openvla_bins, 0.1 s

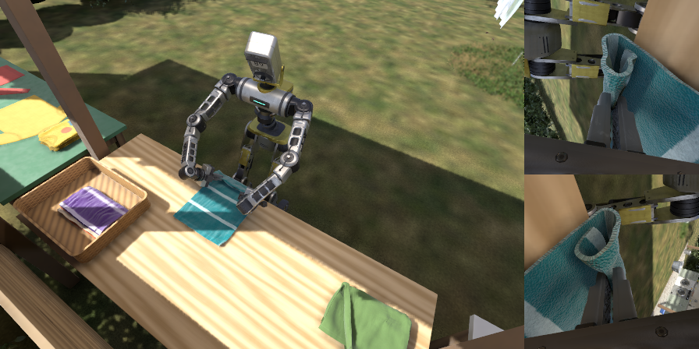R -229 16 1430, 66 12 74, 39 -90 -20, 5. L -65 100 1369, 6 -19 98, -38 90 20, 5. Base. Camera 1936, 6 -66 -75

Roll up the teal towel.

129 127 128 128 129 127 35 129 127 128 128 128 128 46 128 128 128
